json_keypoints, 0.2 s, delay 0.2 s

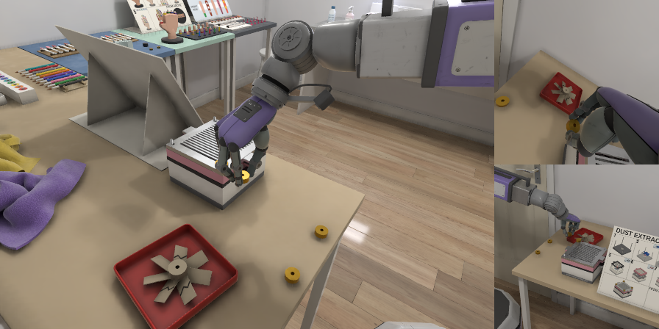R 609 146 886, 0 0 -100, 37 93 0, 17, tips 14 29 122, 24 60 122, 7 62 123, -8 29 64, -17 31 56. Base. Camera 391 517 1216, 40 -71 -58, -85 -52 5
{"arm": {"points": [608.8, 146.7, 1005.8, 602.4, 128.9, 885.8, 616.1, 163.3, 885.7], "thumb": [14.4, 29.0, 121.6], "index": [23.5, 60.4, 122.5], "middle": [6.9, 61.9, 122.9], "ring": [-7.8, 29.0, 64.1], "little": [-16.9, 30.9, 56.3]}, "base": [0.0, 0.0, 0.000]}

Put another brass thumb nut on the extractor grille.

{"arm": {"points": [616.5, 124.7, 1022.3, 619.2, 113.7, 902.4, 613.7, 135.1, 902.3], "thumb": [16.3, 48.1, 115.0], "index": [22.1, 53.1, 120.5], "middle": [5.8, 50.4, 117.8], "ring": [-8.1, 28.8, 63.5], "little": [-16.7, 30.9, 57.7]}}
